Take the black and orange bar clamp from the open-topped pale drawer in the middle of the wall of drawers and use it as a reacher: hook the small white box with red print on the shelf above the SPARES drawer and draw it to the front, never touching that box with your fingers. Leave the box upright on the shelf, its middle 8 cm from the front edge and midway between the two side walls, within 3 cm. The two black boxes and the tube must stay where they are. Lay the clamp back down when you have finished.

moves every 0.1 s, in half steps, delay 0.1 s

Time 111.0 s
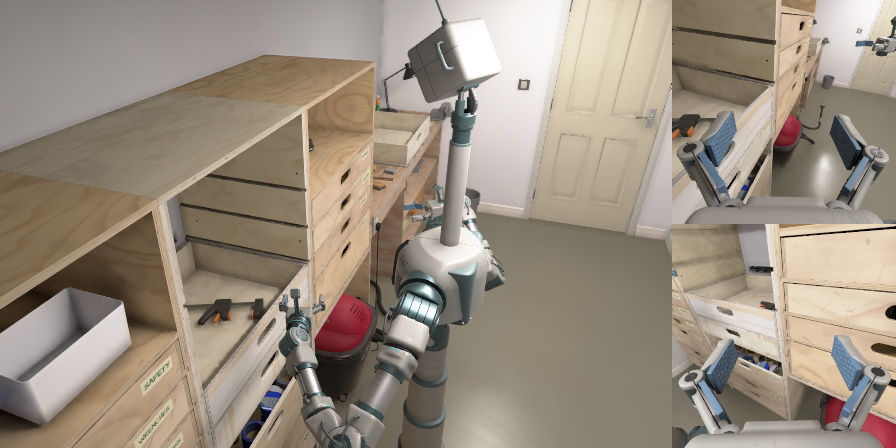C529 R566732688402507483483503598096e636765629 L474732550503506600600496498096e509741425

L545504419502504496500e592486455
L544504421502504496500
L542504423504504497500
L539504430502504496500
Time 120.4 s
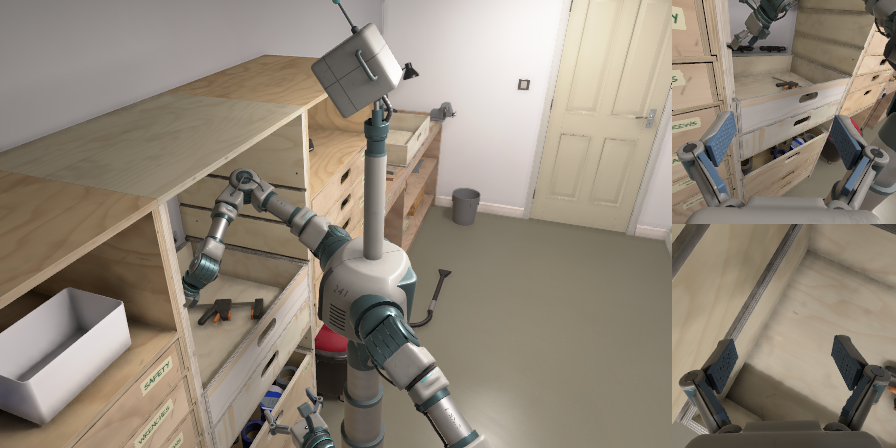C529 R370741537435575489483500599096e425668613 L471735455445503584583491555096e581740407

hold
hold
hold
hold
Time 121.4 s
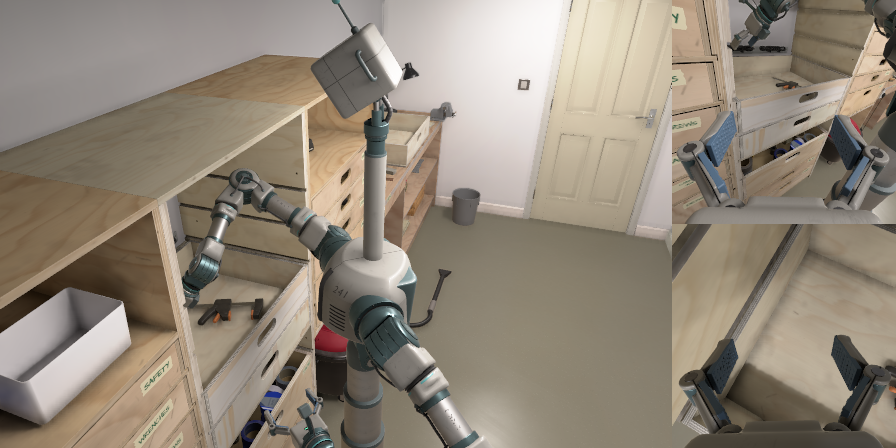C529 R370741537435576490484500599096e425668613 L471735455446503584584491554096e580740407

R492560596495538473500e509504521
R494578630490552465500e514506530
R504590658487566460500e519510539
R516594673483578458500e523514543
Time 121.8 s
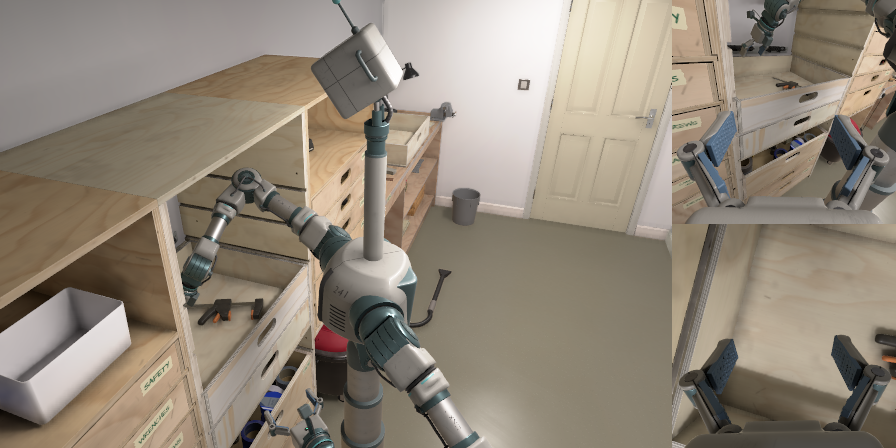C529 R368754556450586502511504599096e427669619 L471735454446503584584491554096e580740407

R529592681479588459500e524516545
R540586676478592465500e526518546
R548576663479590471500e527518542
R550566649481586477500e525520538
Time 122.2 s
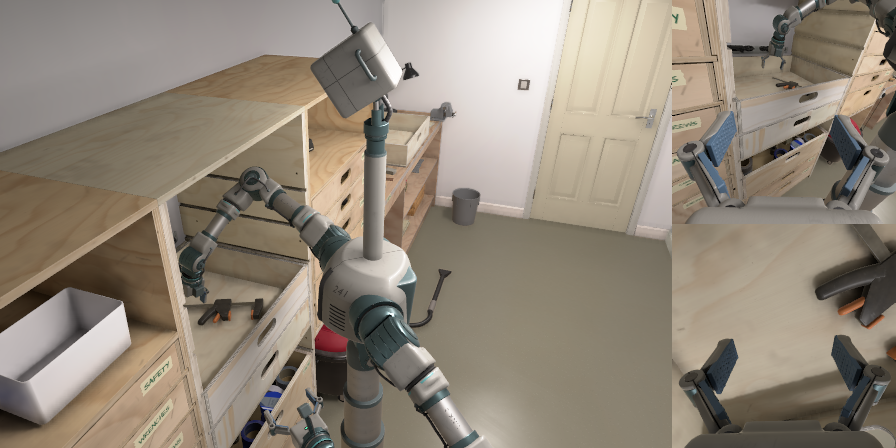C529 R374777599486599508576506565096e435674632 L471735455446503584584491554096e580740407

R544552627486576484500e522518531
R539540602489564491500e517514522
R531526572493548493500e512510516
R519514543497528496500e505506507
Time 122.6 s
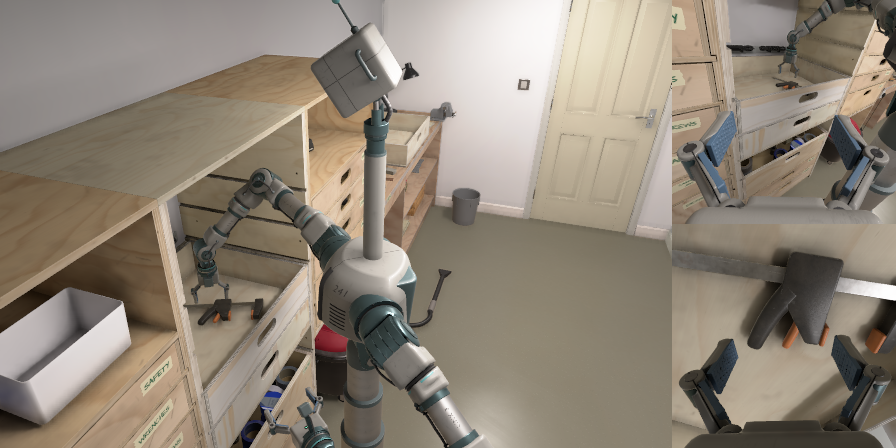C529 R382787623498600501598501521096e439677637 L471735455446503584584491554096e580740407

R510504515500510498500e500502500
R506498503502502500500
hold
hold
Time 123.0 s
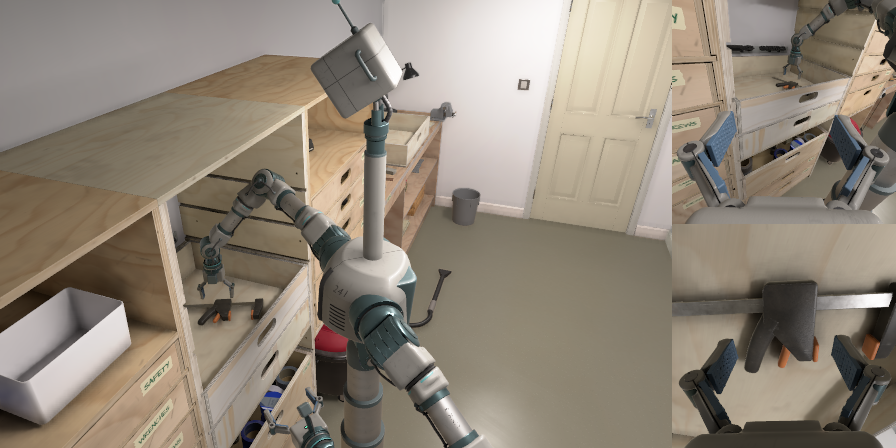C529 R385790629500600499600500508096e440678639 L471735455446503584584491554096e580740407

hold
hold
R502496496
R503494494
hold
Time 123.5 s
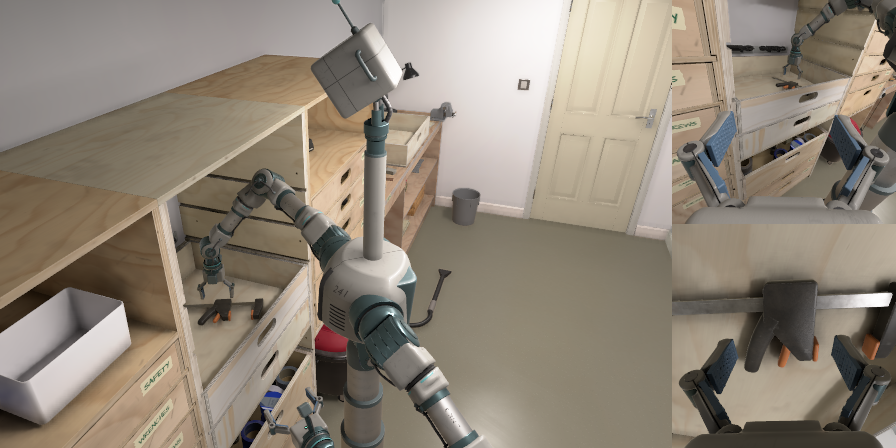C529 R385789628500600500600500508096e440678639 L471735455446503584584491554096e580740407

hold
R502498498
R502502498
R504508499
R506520501
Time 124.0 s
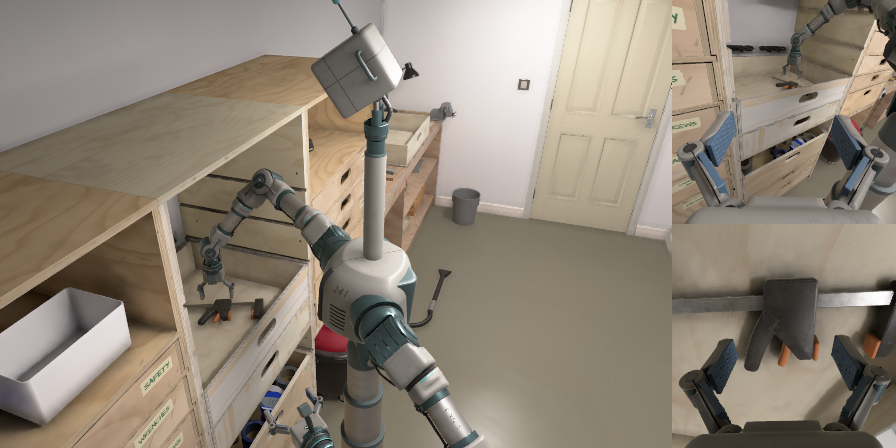C529 R385790628500600500600500508096e440678638 L471735455446503584584491554096e580740407

R506530501
R506536501
R504536499
R504532501
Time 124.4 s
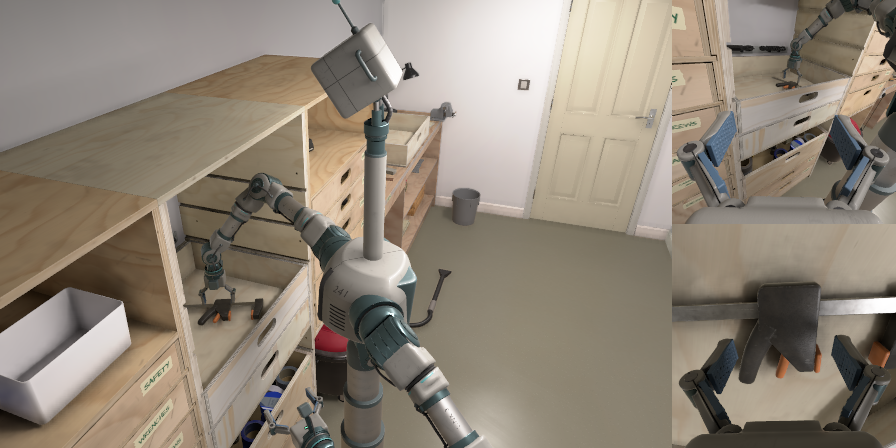C529 R385797628500600500600500508096e437682637 L471735455446503584584491554096e580740407

R502528498
R502520498
R502512500
hold
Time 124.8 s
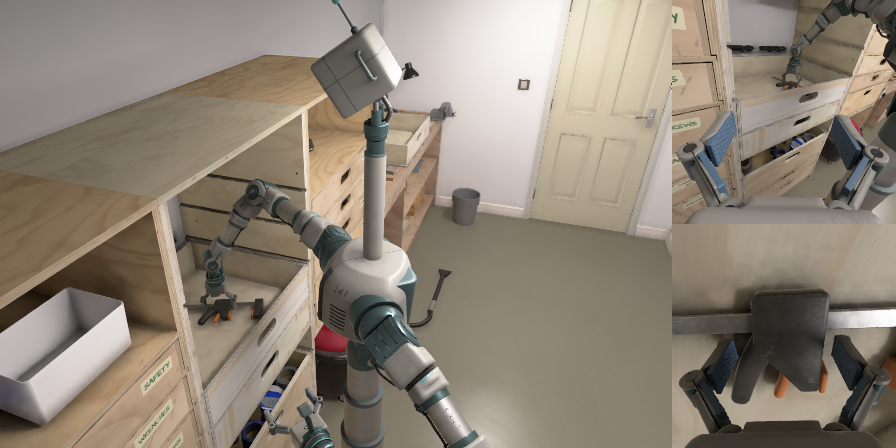C529 R385804629500600500600500508096e435686636 L471735455446503584584491554096e580740407

R504498499
R504496499500500500460
R502496498500500500460
R502496498500500500460
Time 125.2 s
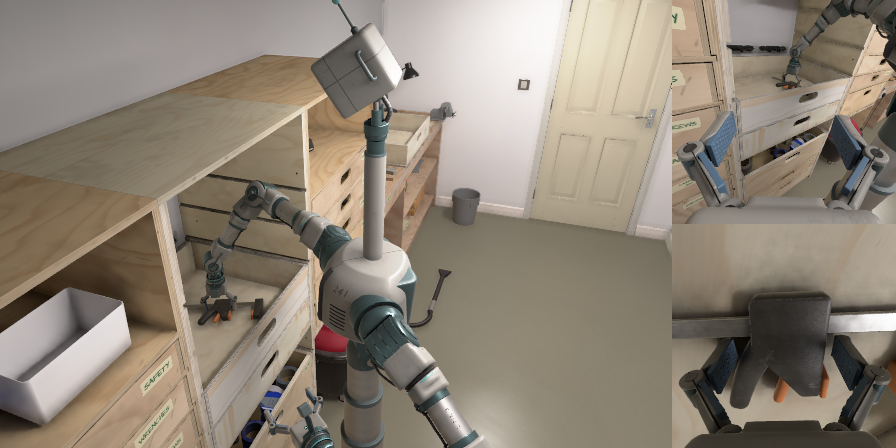C529 R386805629500600500600500508095e434687636 L471735455446503584584491554096e580740407

R504496499500500500460
R504496499500500500490
R504496499500500500490
R504496499502500500490
hold
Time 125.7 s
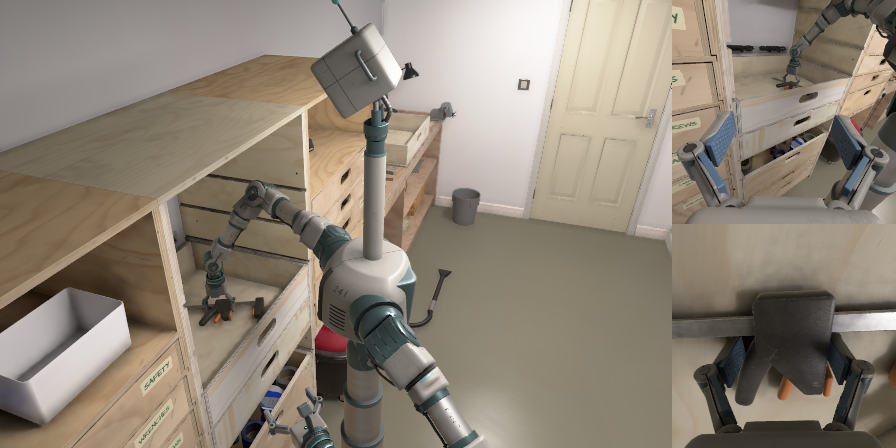C529 R385804628500600500600500508083e434686636 L471735455446503584584491554096e580740407

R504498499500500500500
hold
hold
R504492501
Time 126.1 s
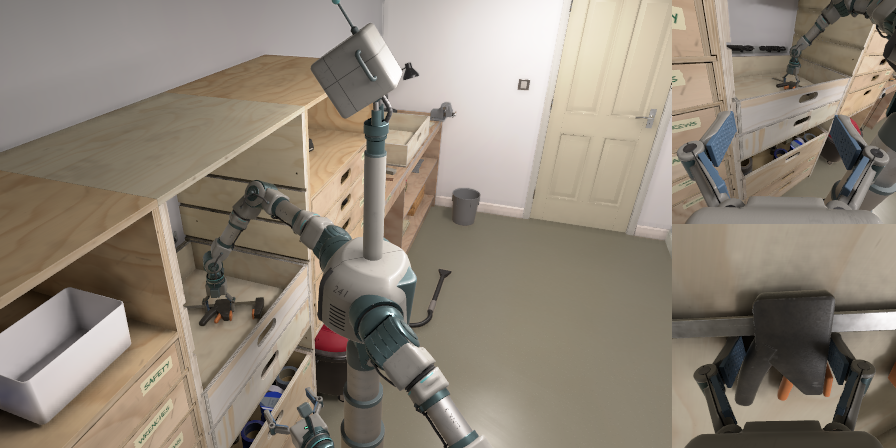C529 R385804628500600500600500508083e434686636 L471735455446503584584491554096e580740407

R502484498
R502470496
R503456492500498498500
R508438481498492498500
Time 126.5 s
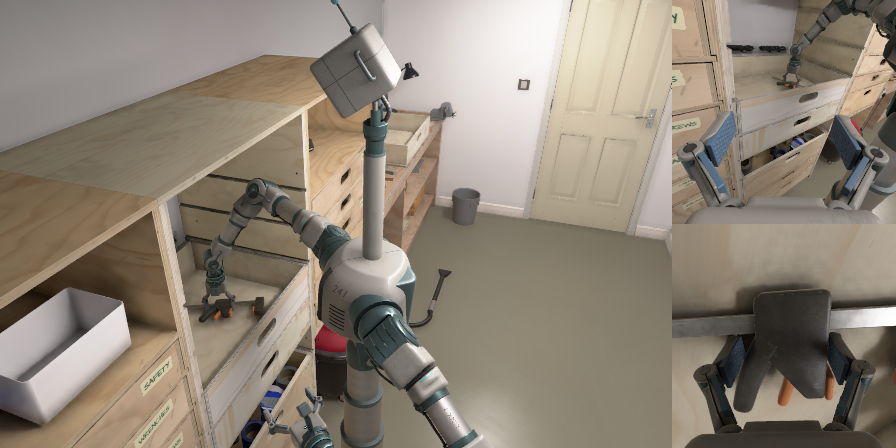C529 R386801628500600500600500508083e435685636 L470735455446503584584491554096e580740407

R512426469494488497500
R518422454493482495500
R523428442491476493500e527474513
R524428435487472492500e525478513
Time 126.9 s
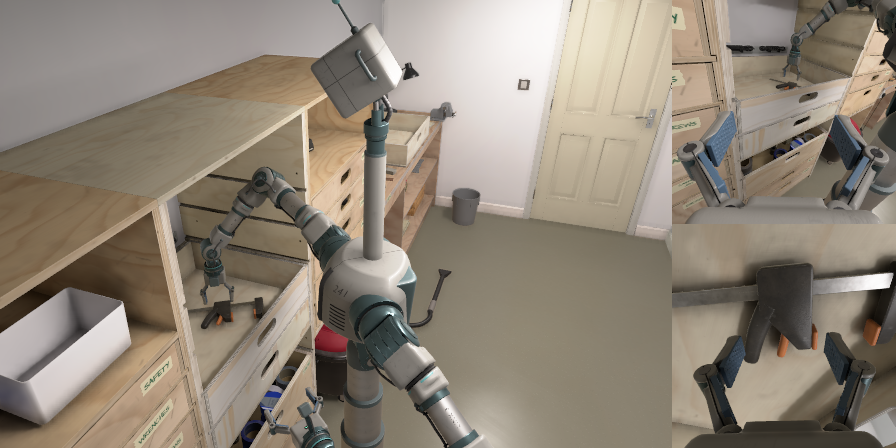C529 R388786620502600496598499520083e440676638 L471735455446503584584491554096e580740407

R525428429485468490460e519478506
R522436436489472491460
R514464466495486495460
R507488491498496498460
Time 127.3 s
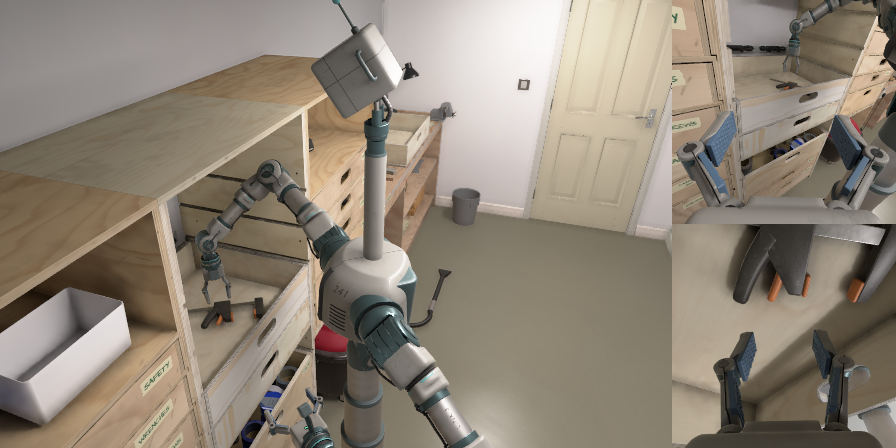C529 R392773607509599489592496539043e445670640 L471735455446503584584491554096e580740407

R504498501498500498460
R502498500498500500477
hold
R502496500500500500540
